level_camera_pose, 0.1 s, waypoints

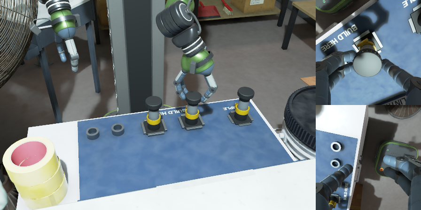R -250 466 782, 0 100 0, -50 0 87, 51, tips 0 -35 145, 12 33 146, -12 34 147. L 109 552 732, 0 100 0, 91 0 -42, 40, tips 0 29 145, 12 -28 146, -12 -29 147. Base. Camera 663, 0 63 78, 100 0 0
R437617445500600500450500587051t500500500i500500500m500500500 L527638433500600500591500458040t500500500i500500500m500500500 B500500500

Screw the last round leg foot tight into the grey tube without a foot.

R438617445501600500450501586051t500501500 L527638433500600500589500455025t500490497i500508498m500509498
